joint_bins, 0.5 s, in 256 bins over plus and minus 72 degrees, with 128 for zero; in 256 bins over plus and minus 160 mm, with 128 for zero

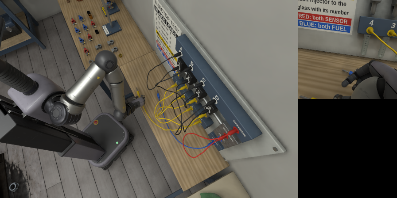R joints 114 0 -28 138 -25 85 72, 393 -242 869, 46 50 -74, 78 -63 6, 9, tips 12 24 104, 13 54 105, 6 36 62, -8 33 55. Torso joints 778. Base. Camera 174 -617 1819, 24 31 -92, 66 -75 -8

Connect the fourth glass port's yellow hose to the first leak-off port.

124 131 126 127 120 130 129 30 128 128 128 128 128 128 128 128 128 128 128 128 128 128 128 128
